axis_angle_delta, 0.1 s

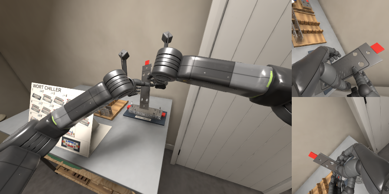R 668 -15 303, 68 62 -39, 47 -78 -41, 0, tips 15 41 123, 23 52 125, 7 53 124, -10 43 56, -22 42 51. L 664 12 263, 58 -74 -34, -65 -68 35, 84, tips 15 3 124, 21 -96 125, 4 -96 125, -13 -97 122, -28 -98 106. Base. Head 1 18. Camera 210 1 476, 85 1 -53, 1 -100 0

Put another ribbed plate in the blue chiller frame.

right rotation: 0.91 0.39 0.16 0.1; thumb: 0.2 3.7 -2.2; index: -0.5 -2.2 -1.2; middle: -0.3 -2.1 -1.4; ring: 0.0 -0.1 0.0; little: 0.0 0.0 0.0
left position: 0.0 0.0 0.0; gripper: 8.1; thumb: 0.0 -0.3 0.0; index: 0.0 0.3 0.0; middle: 0.0 0.3 0.0; ring: 0.0 0.2 0.0; little: 0.0 0.0 0.0
base: 0.0 0.0 0.0
